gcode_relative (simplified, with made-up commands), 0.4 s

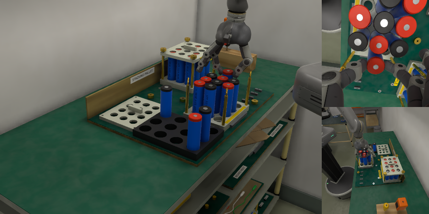R 532 36 157, 3 2 -100, 84 54 3, 30, tips 0 -27 175, 30 95 176, 0 26 177, -30 99 175. Base. Camera -393 843 623, 77 -45 -45, -50 -87 2

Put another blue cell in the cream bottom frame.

G91 G1 X-0.4 Y0.0 Z-13.9 A0.0 B0.0 C0.0 S15.4
